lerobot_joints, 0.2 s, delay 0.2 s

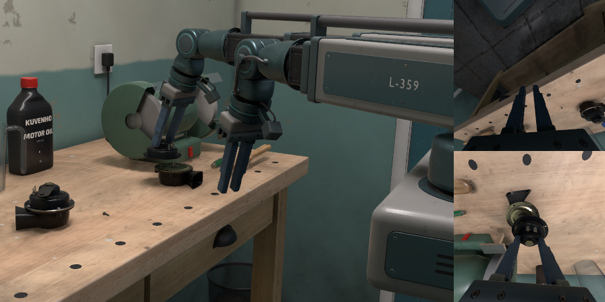R joints 12 123 123 1 -69 -4, 769 -320 987, 36 -6 -93, 15 99 0, 37. L joints -29 4 19 0 -72 -1, 483 -75 982, 27 -15 -95, 50 86 0, 15. Torso joints 720. Camera 13 922 1289, 42 -88 -22, -90 -44 4
{"right_j1.pos": 12.1, "right_j2.pos": 123.1, "right_j3.pos": 123.1, "right_j4.pos": 1.0, "right_j5.pos": -68.5, "right_j6.pos": -3.5, "right_grip.pos": 46, "left_j1.pos": -29.4, "left_j2.pos": 3.9, "left_j3.pos": 18.8, "left_j4.pos": 0.2, "left_j5.pos": -72.0, "left_j6.pos": -0.8, "left_grip.pos": 19, "t1.pos": 720.1}

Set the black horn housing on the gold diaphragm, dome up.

{"right_j1.pos": 14.1, "right_j2.pos": 114.9, "right_j3.pos": 114.9, "right_j4.pos": 1.9, "right_j5.pos": -69.0, "right_j6.pos": -6.9, "right_grip.pos": 37, "left_j1.pos": -29.5, "left_j2.pos": 3.8, "left_j3.pos": 18.8, "left_j4.pos": 0.1, "left_j5.pos": -71.9, "left_j6.pos": -0.8, "left_grip.pos": 19, "t1.pos": 720.2}
